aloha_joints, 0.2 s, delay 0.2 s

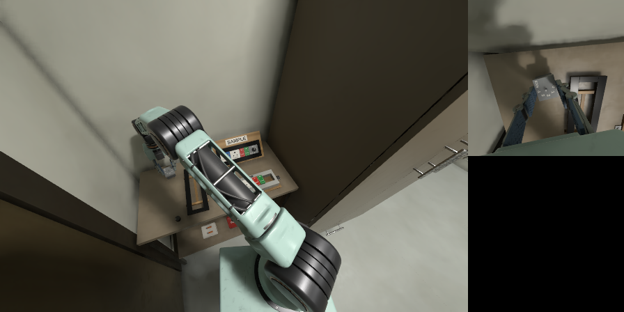R joints -45 62 -5 60 5 59 14, 506 441 72, 0 0 -100, 44 -90 0, 49. Torso joints 371. Base. Camera -2 131 725, 66 -4 -75, -7 -100 0
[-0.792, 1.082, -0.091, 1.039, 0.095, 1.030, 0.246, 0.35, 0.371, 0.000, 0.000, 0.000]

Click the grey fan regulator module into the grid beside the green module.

[-0.693, 0.860, -0.051, 1.356, 0.056, 0.938, 0.016, 0.28, 0.371, 0.000, 0.000, 0.000]
